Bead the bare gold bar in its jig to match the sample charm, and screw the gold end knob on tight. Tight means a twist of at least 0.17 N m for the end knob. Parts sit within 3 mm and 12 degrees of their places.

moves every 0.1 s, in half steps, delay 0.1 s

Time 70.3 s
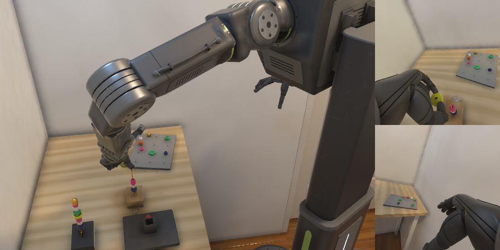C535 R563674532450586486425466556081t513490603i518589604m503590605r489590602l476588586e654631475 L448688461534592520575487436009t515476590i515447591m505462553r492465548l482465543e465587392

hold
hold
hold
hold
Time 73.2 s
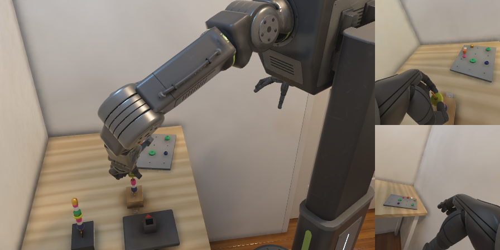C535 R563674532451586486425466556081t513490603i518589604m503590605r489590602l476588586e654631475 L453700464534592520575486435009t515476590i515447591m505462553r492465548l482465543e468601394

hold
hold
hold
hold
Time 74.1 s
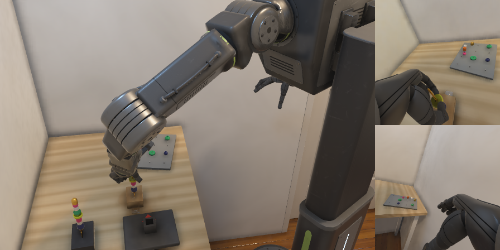C535 R563674532451586486425466556081t513490603i518589604m503590605r489590602l476588586e654631475 L453703464534592520575486435009t516476594i514445597m505463554r492464547l482465543e469603394

Lt499528503i501477500m500501506r500501504l500501504
Lt499517499m500500504
Li501497500r500500502l501502503
Ll501501503
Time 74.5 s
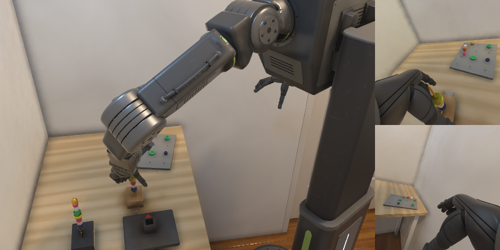C535 R563674532451586486425466556081t513490603i518589604m503590605r489590602l476588586e654631475 L453703464534592519575486435057t514508604i513412604m505464561r492465552l482466547e469604394

hold
L498494498t500491501i500504501r500501501
L492488488t500485501i500508501r500501501
L483474479t500485501i500512501
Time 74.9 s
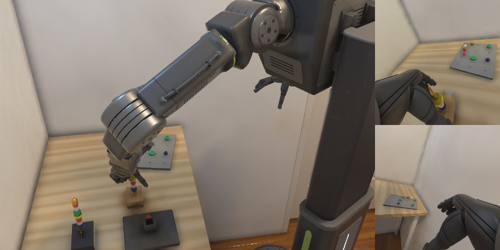C535 R563674532451586486425466556081t513490603i518589604m503590605r489590602l476588586e654631475 L453703464534592519575486435056t513508604i513414605m505464562r492466555l482467550e469603394

L477454470t500488500i500508499
L477434470t499487500
L485422481502500500500t500488500i500505499
L493416495t500496500i500510500
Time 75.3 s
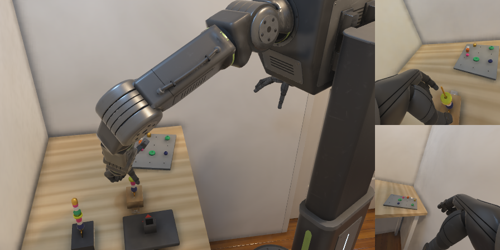C535 R563674532451586486425466556081t513490603i518589604m503590605r489590602l476588586e654631475 L449698460534592519575486435032t513490605i513427606m505464562r492467555l482467550e467597393

L504416513504500501500t500498500i500512500
L520428548504500503500t500498500i500505500
L536448585506500503500t500500499i500501500
L546478615506500503500t500494499i500506499m500500499r500500499
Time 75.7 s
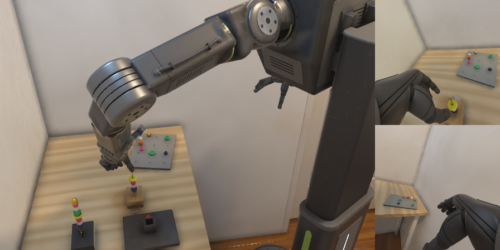C535 R563674532450586486425466556081t513490603i518589604m503590605r489590602l476588586e654631475 L449686461533592521575487436021t513484605i513438605m505464562r492467555l482467550e466586391

L549508630506502503500t500499500i500503500m500499500r500499500
L550532638506502503500t500497500i500504499e528646539
L549546642506502503500t500501500i500499500m500500501r500500501e533654558
L547552644508502503500e536650577
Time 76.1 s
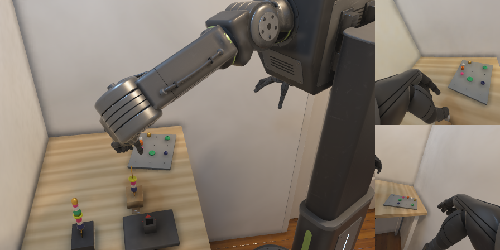C535 R563674532451586486425466556081t513490603i518589604m503590605r489590602l476588586e654632475 L455685478532592523576490435016t513481604i513441605m505463562r492466555l482467550e468599393

L545556643505500505500e542640590
L543560641507500505500
L542562639
L540566636505500505500
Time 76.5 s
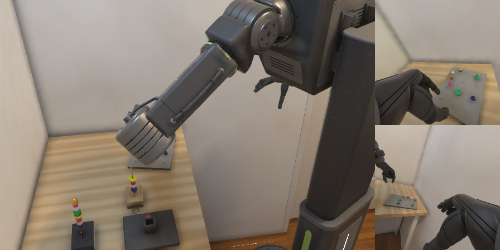C535 R563674532451586486425466556081t513490603i518589604m503590605r489590602l476588586e654632475 L461693500530592526575493435017t513482604i513440605m505463563r492466556l482467550e473621405

L538568634505500505500
L536568624505500505500
L534564613505498505500
L529556594505498505500
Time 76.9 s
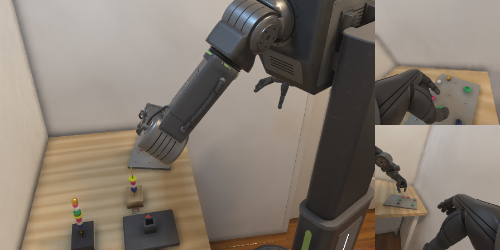C535 R563674533451586486425466556081t513490603i518589604m503590605r489590602l476588586e654632475 L466703521529591528575497434017t513482604i513440605m505463563r492466556l482467550e481635423

L522548573
L515532545
hold
hold
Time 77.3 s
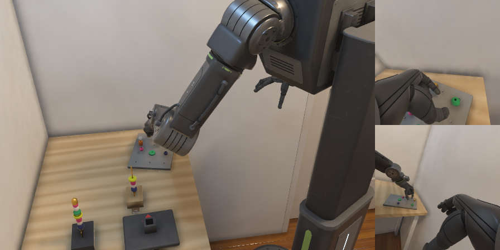C535 R563674533451586486425466556081t513490603i518589604m503590605r489590602l476588586e654632475 L470711534527591530575499434017t513482604i513440605m505463563r492466556l482467550e487641437

hold
hold
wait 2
L500500498
L498500498
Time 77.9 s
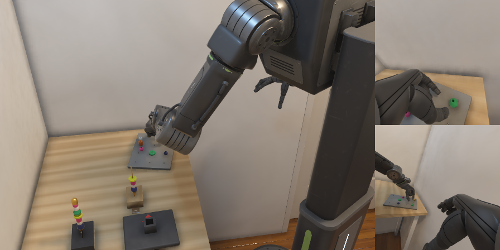C535 R563674533450586486425466556081t513490603i518589604m503590605r489590602l476588586e654632475 L470712535527591530576500435017t513482604i513440605m505463563r492466556l482467550e488642439

hold
L498500498
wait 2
L509508508
L519518517
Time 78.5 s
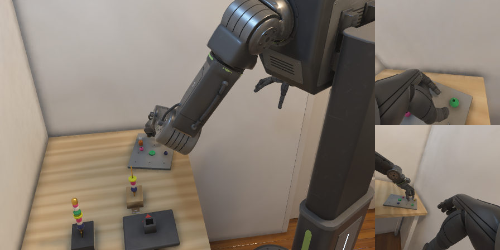C535 R563674533450586486425466556081t513490603i518589604m503590605r489590602l476588586e654632475 L470712535527591531576500435017t513482604i513440605m505463563r492466556l482467550e488642439

L525530522
L526536525
L519534517
L512528510
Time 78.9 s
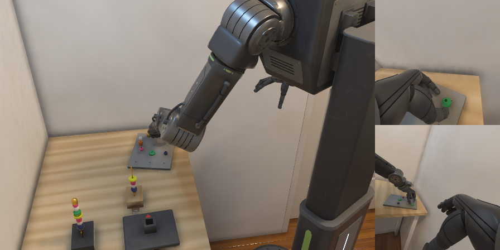C535 R563674533450586486425466556081t513490603i518589604m503590605r489590602l476588586e654632475 L473717538527591531576500435017t513482604i513440605m505463563r492466556l482467550e491643443

hold
hold
hold
hold
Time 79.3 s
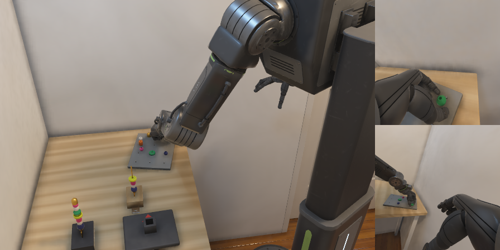C535 R563674533450586486425466556081t513490603i518589604m503590605r489590602l476588586e654632475 L474720539527591530576500435017t513482604i513440605m505463563r492466556l482467550e493644446

hold
Lt500496500i500504500
hold
Li500504500
Lt500497500i500504500
Lt500497500i500504500
Li500504500
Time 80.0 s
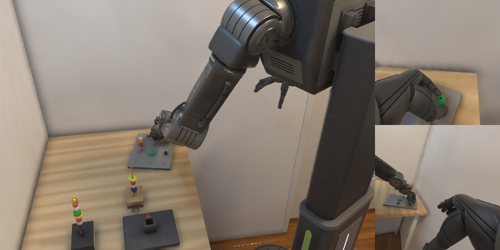C535 R563674533450586486425466556081t513490603i518589604m503590605r489590602l476588586e654632475 L474720539527591530576500435011t513478604i513445605m505464563r492466556l482467550e493644446

Lt500497500i500504500
Lt500499500i500502499
L500500498t500494499i501506498m500500498r500500498l500500499
Li501506498m500500497l500500498
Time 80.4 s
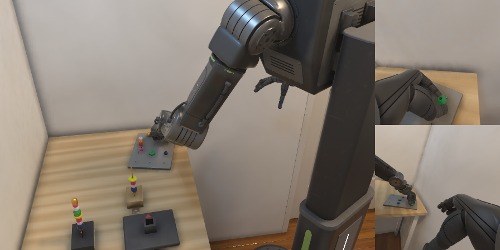C535 R563674533450586486425466556081t513490603i518589604m503590605r489590602l476588586e654632475 L474720539527591530576500435008t513476604i513447605m505464563r492466556l482467550e493644446

L500494498t500492498i500506498r500500497
L500486498m500500497l501500498
L497468491i501506498r500500498l501500498
L495450483m500500497r500500498
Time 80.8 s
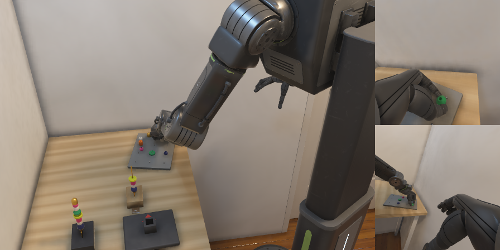C535 R563674533450586486425466556081t513490603i518589604m503590605r489590602l476588586e654632475 L474719539527591531576500435007t513475604i513448605m505463559r492466553l482467548e493644446

L490430464r500500498l500500498e464486435
L482416440e452476411
L475410419m500500498r500499498l500499499e445464393
L470414402
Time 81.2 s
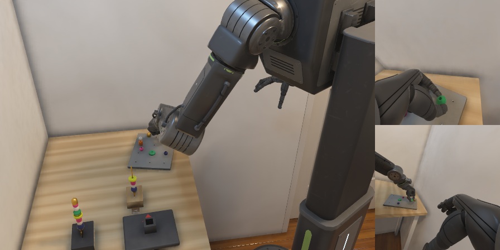C535 R563674533450586486425466556081t513490603i518589604m503590605r489590602l476588586e654632475 L472710535526592531576500435007t512475604i513448605m505463557r492466551l482467545e489642437

L466420391
L463428384
L461438380m500499499r499499499l500499499
L458444375
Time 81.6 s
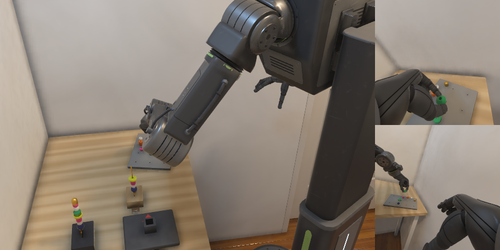C535 R563674533450586486425466556081t513490603i518589604m503590605r489590602l476588586e654632475 L467698520526592531576500435007t512475604i513448605m505463555r492466549l482466545e482635420

L456452373
L457458371
L457462371
L455468369
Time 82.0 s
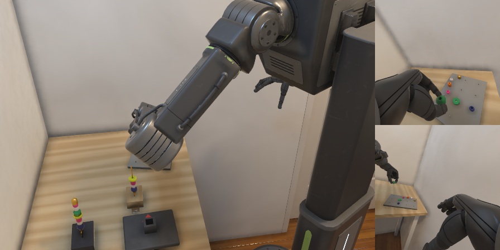C535 R563674532450586486425466556081t513490603i518589604m503590605r489590602l476588586e654632475 L461690501526591531576500435008t512475604i513448605m505462554r491465549l482465544e476622403

L455472367
L453478366
L458482373
L463490382500502500500t502493499
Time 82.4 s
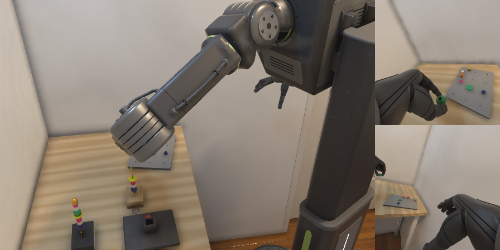C535 R563674532450586486425466556081t513490603i518589604m503590605r489590602l476588586e654632475 L454686480526591531576500435008t512475604i513448605m505462554r491465549l482465544e473605391

L472496398
L479502417
L488504441
hold
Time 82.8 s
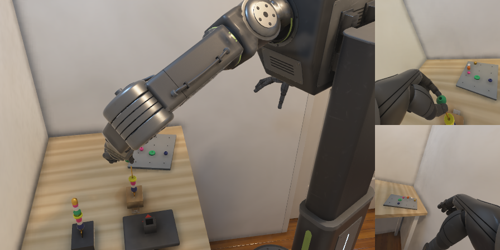C535 R563674532450586486425466556081t513490603i518589604m503590605r489590602l476588586e654632475 L449685464527591531576500434008t513475605i513448605m505462554r491465549l482465544e473594385

L499502484
hold
hold
hold
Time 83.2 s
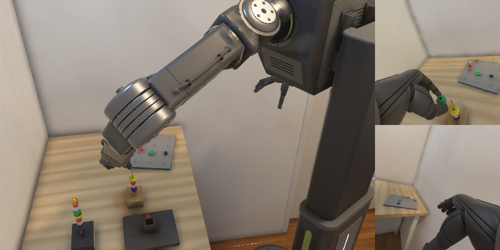C535 R563674532450586486425466556081t513490603i518589604m503590605r489590602l476588586e654632475 L448685459527591531575500434008t514475605i513448605m505462554r491465549l482465544e474592383

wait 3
L502500502
hold
hold
L504498503
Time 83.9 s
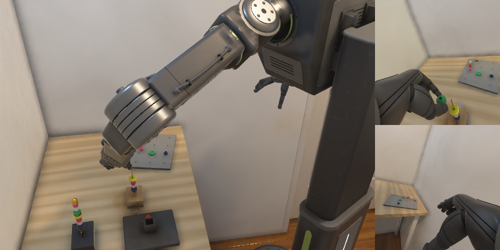C535 R563674532451586486425466556081t513490603i518589604m503590605r489590602l476588586e654632475 L448685460527591531576500434008t514475605i513448605m505462554r491465549l482465544e474592383

Lt500493498i501506499
hold
hold
L510498512
L519500521
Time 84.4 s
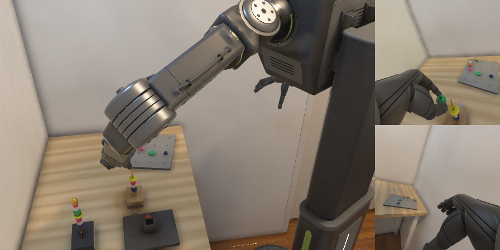C535 R563674532451586486425466556081t513490603i518589604m503590605r489590602l476588586e654632475 L448685460527591531576500434007t513474604i513447605m505462554r491465549l482465544e474592383

L520502524
L519504519
L512506512
L507508507
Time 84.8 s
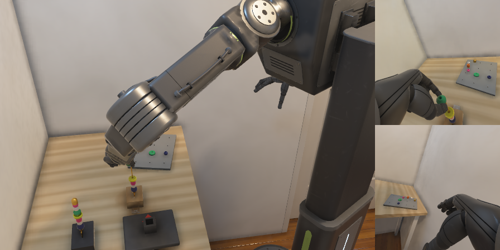C535 R563674532451586486425466556081t513490603i518589604m503590605r489590602l476588586e654632475 L450685462527591531576500435007t513474604i513447605m505462554r491465549l482465544e475594383

L504510503
L502512502
L502518500
L500526500
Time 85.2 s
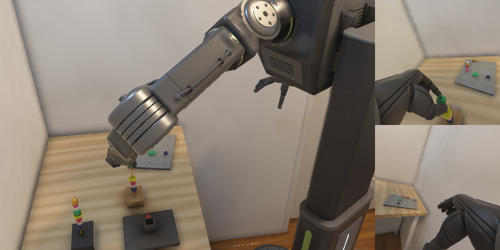C535 R563674532451586486425466556081t513490603i518589604m503590605r489590602l476588586e654632475 L451687463527591531575500434007t513474604i513447605m505462554r491465549l482465544e475596384

L500540500
L502550500
L502552500
L502542500
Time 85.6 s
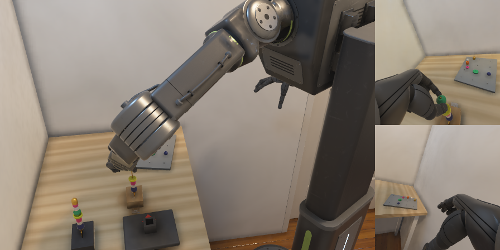C535 R563674532451586486425466556081t513490603i518589604m503590605r489590602l476588586e654632475 L451692463527591531576500434007t513474604i513447606m505462554r491465549l482465544e476601385

L502528500
hold
hold
hold
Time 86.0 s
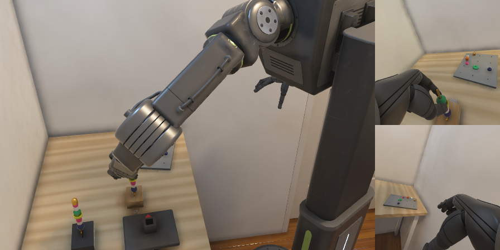C535 R563674532451586486425466556081t513490603i518589604m503590605r489590602l476588586e654632475 L451698463527591531575500434007t513474604i513447606m505462554r491465549l482465544e477605387

hold
L502500500t500495499i500506499
L502502502t500498500i500502500
Lt500501500i500499500
L502500500t500501500
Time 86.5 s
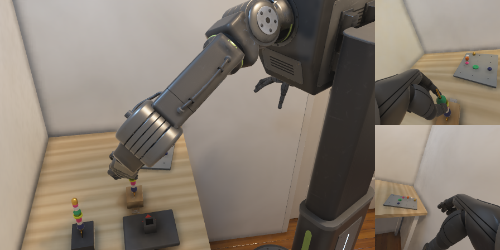C535 R563674532450586486425466556081t513490603i518589604m503590605r489590602l476588586e654632475 L451698463527591531576500434008t513475605i513446606m505462554r491465549l482465544e477605387

L500496498t500502500i500498500
L497494495t500502500i500498500
L492488488t500505500i500495500m500500501r500500501l500500501
L485478483t500504500m500501504r500501504l500500502
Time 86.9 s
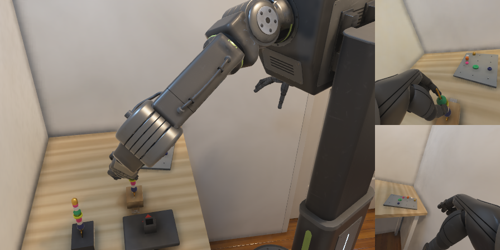C535 R563674532450586486425466556081t513490603i518589604m503590605r489590602l476588586e654632475 L451698463527591531576500434011t513477605i513444606m505462554r491465549l482465544e477605387

L479456478m500501506l500500503
L479434482500498500500m500501506r500500503l501502504
L490416512500494500500m500500504r500500502
L502412549500490500500r500500502l500501502
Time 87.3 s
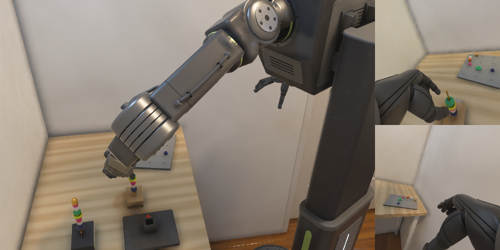C535 R563674532450586486425466556081t513490603i518589604m503590605r489590602l476588586e654632475 L448693460526591531576500435016t513481605i513440606m505464560r491466553l482466547e475599385

L510438585500486500500l500500502
L512474608500486500500r500500501
L510512623500484500500
L508536635500484500500r500501501
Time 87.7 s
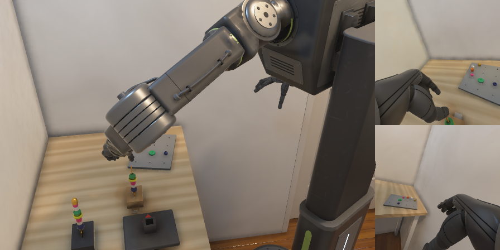C535 R563674532450586486425466556081t513490603i518589604m503590605r489590602l476588586e654632475 L448683469524592532580500440016t513481605i513440606m505463562r491466555l482467550e474597385

L506550645500484500500
L505556651500484500500m500500501
L505560653500484500500
L503564651502482500500
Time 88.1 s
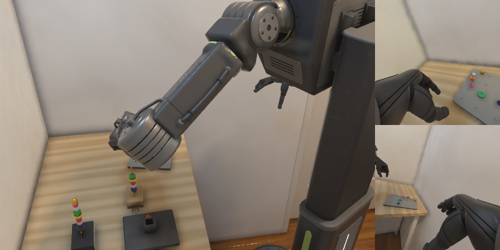C535 R563674532451586486425466556081t513490603i518589604m503590605r489590602l476588586e654632475 L448689489522591534585500447017t513481605i513440606m505463562r491467556l482467550e476617396

L501568648502482502500
L500570646500482502500
L501570640500482502500
L501568630500484502500
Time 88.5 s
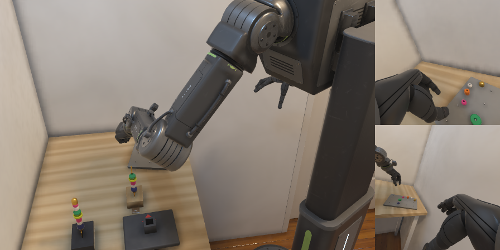C535 R563674533451586486425466556081t513490603i518589604m503590605r489590602l476588586e654632475 L447700512519591536589500455017t513481605i513440606m505463563r491467556l482467550e483635417

L502562610500484502500
L503554590500488502500
L504540561500490500500
hold
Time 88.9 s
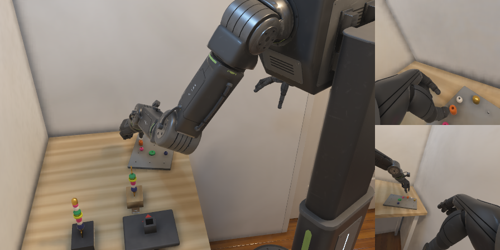C535 R563674533451586486425466556081t513490603i518589604m503590605r489590602l476588586e654632475 L447709530516591538593500462017t513481605i513440606m505463563r491467556l482467550e489642440

hold
hold
L502502498
hold
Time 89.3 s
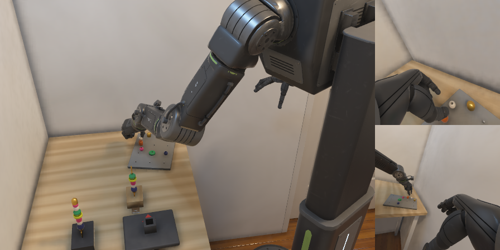C535 R563674533450586486425466556081t513490603i518589604m503590605r489590602l476588586e654632475 L447712535515591538593500464017t513481605i513440606m505463563r491467556l482467550e491642446

Lt500499500i500502500
L503506505t500498500
L508514513
L510526522t500499500
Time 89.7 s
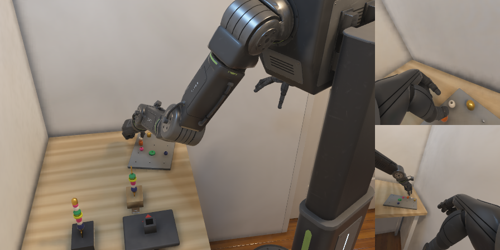C535 R563674533450586486425466556081t513490603i518589604m503590605r489590602l476588586e654632475 L447713535515591538593500464015t513480605i513441606m505463563r491467556l482467550e491642447

L512536524
L511536520
L508530512
L505518505
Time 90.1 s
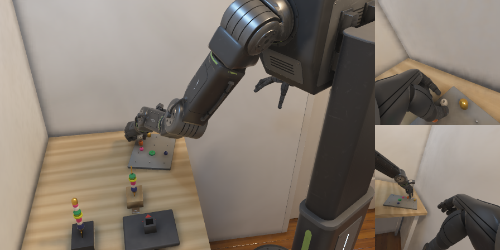C535 R563674533450586486425466556081t513490603i518589604m503590605r489590602l476588586e654632475 L449718538515591538593500464014t513479605i513442606m505463563r491467556l482467550e493642453

L504510501
hold
hold
hold
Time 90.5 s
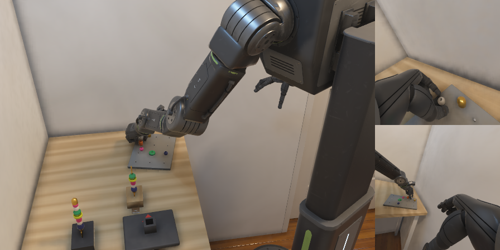C535 R563674533450586486425466556081t513490603i518589604m503590605r489590602l476588586e654632475 L449720539515591538593500464013t513479605i513442606m505463563r491467556l482467550e494642456

Li499502499
Lt500496500i500507499
Li500506500
Lt500495500i500501500
Lt499495500
L502502498t499496500i500499499
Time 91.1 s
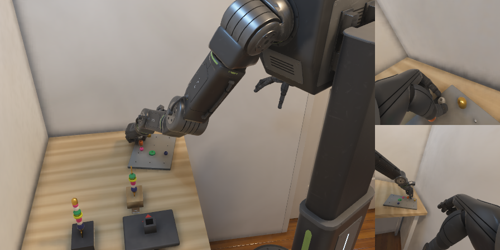C535 R563674533450586486425466556081t513490603i518589604m503590605r489590602l476588586e654632475 L449720539515591538593500465008t513475605i513444606m505463563r491467556l482467550e494642456

Lt499495500
Lt500495500
Lt500494499i500499500
Lt499493499
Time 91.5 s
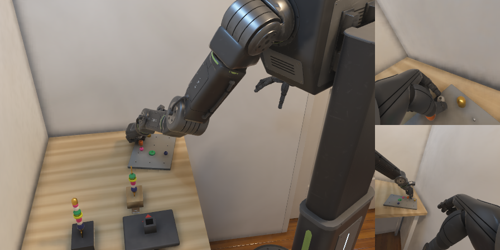C535 R564674533450586486425466556081t513490603i518589604m503590605r489590602l476588586e654632475 L449720539515591538593500464005t513471605i513443605m505463563r491467556l482467550e494642456

hold
Lt499495500i500499500
Lt499498499i500501500
Lt499494497i500506499m500500498r500499498l500500498
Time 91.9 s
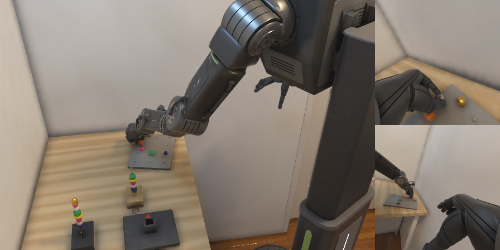C535 R564674533450586486425466556081t513490603i518589604m503590605r489590602l476588586e654632475 L449720539515591538593500464002t514467605i513442605m505463563r491467556l482467550e494642456

Lm500500497r500500497
L500494498
L501484496i501505499m500500497r500500498l501500498
L500466490t501495499r500500498e486502461
